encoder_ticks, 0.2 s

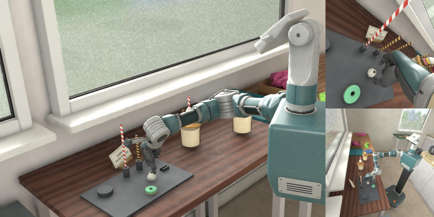R joints 74 35 -83 98 42 -104 101, 584 -151 62, -6 -6 -100, 71 -71 0, 28, tips 15 17 125, 15 77 126, 6 43 74, -10 41 66, -22 39 59. Torso joints 660. Base. Camera -36 1010 816, 40 -84 -37, -91 -41 -6
2893,2451,1107,3163,2522,868,3195,28,15,17,125,15,77,126,6,43,74,-10,41,66,-22,39,59,660,0,0,2048

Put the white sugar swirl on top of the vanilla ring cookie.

2877,2448,1101,3153,2509,882,3200,28,15,17,125,15,77,126,6,43,74,-10,41,66,-21,39,60,660,0,0,2048
